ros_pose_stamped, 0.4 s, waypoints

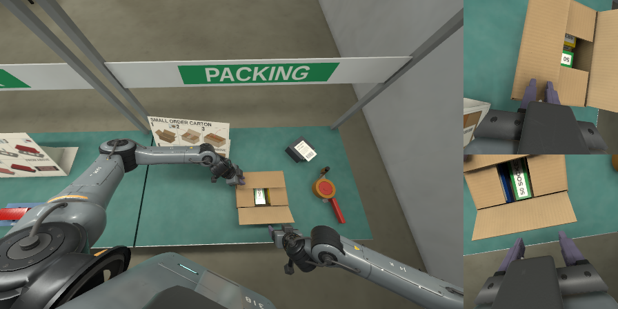R 233 -192 994, 21 10 -97, 40 -92 0, 70. L 384 33 928, 8 -51 -85, -90 -40 16, 20. Base. Head 22 69. Camera 212 21 1728, 33 14 -93, 38 -93 0
right_pose: {position: {x: 0.2333, y: -0.1922, z: 0.9940}, orientation: {x: -0.972, y: -0.204, z: -0.114, w: 0.025}}
right_gripper: {position: 0.0700}
left_pose: {position: {x: 0.3838, y: 0.0330, z: 0.9275}, orientation: {x: 0.819, y: -0.506, z: 0.175, w: 0.206}}
left_gripper: {position: 0.0201}
base: {forward: 0.0000, left: 0.0000, turn_left: 0.000}
head: {pan: 0.385, tilt: 1.202}

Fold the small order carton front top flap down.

right_pose: {position: {x: 0.2266, y: -0.2003, z: 0.9800}, orientation: {x: -0.970, y: -0.204, z: -0.127, w: 0.028}}
left_pose: {position: {x: 0.3802, y: 0.0327, z: 0.9243}, orientation: {x: 0.819, y: -0.506, z: 0.170, w: 0.209}}
left_gripper: {position: 0.0196}
base: {forward: 0.0001, left: 0.0001, turn_left: 0.000}
head: {pan: 0.383, tilt: 1.202}
